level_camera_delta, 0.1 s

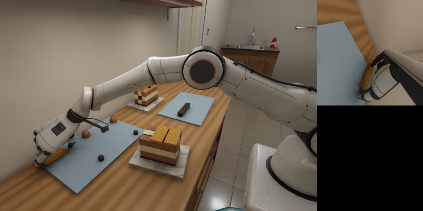R -427 477 472, -47 84 28, -51 0 -86, 72, tips 22 3 177, 22 131 178, 9 62 105, -14 57 93, -30 55 84. Base. Camera 509, 0 47 88, 100 1 0

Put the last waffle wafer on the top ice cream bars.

R500504500500500500501t500501500i500500500m500500499r500500500l500500500 B500500500
